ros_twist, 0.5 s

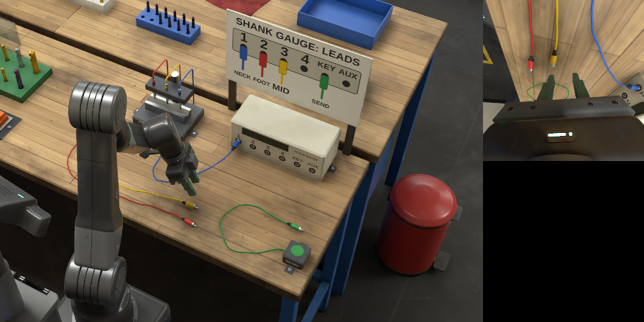R 473 -18 72, 12 -32 -94, 94 33 0, 35. Base. Camera -574 -675 1629, 58 28 -76, 47 -88 3

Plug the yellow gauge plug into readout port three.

twist: {linear: {x: -0.040, y: 0.005, z: -0.031}, angular: {x: -0.01, y: -0.01, z: -0.58}}
gripper: {position: 0.035}
cmd_vel: {linear: {x: 0.000, y: 0.000}, angular: {z: 0.000}}
